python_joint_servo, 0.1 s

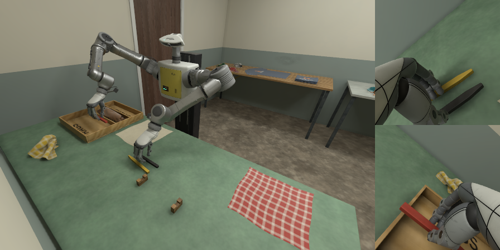R joints 117 48 -120 95 -98 41 -105, 670 -108 917, 0 0 -100, 100 6 0, 9, tips 16 35 135, 25 61 135, 6 60 135, -11 59 132. L joints 94 74 -114 110 52 -36 77, 697 330 855, 0 0 -100, -100 6 0, 29, tips 15 -28 134, 25 -74 135, 6 -74 135, -12 -74 132. Torso joints 604. Base. Camera 1103 876 1410, -71 -50 -50, -59 80 3
right.servo_j([2.050, 0.843, -2.102, 1.663, -1.715, 0.716, -1.835])
right.gripper.move(0.009)
right.move_thumb(0.016, 0.035, 0.135)
right.move_index(0.025, 0.061, 0.135)
right.move_middle(0.006, 0.060, 0.135)
right.move_ring(-0.011, 0.059, 0.132)
left.servo_j([1.636, 1.291, -1.998, 1.912, 0.907, -0.634, 1.336])
left.gripper.move(0.029)
left.move_thumb(0.015, -0.028, 0.134)
left.move_index(0.025, -0.074, 0.135)
left.move_middle(0.006, -0.074, 0.135)
left.move_ring(-0.012, -0.074, 0.132)
torso.move(0.604)
base.move(0.000, 0.000, 0.000)

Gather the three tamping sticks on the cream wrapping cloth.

right.gripper.move(0.000)
right.move_thumb(0.014, 0.053, 0.129)
right.move_index(0.023, 0.053, 0.132)
right.move_middle(0.006, 0.052, 0.132)
right.move_ring(-0.011, 0.057, 0.131)
left.servo_j([1.637, 1.287, -1.997, 1.907, 0.912, -0.633, 1.332])
left.gripper.move(0.033)
left.move_thumb(0.015, -0.027, 0.134)
left.move_index(0.025, -0.075, 0.135)
left.move_middle(0.006, -0.075, 0.135)
left.move_ring(-0.012, -0.075, 0.131)
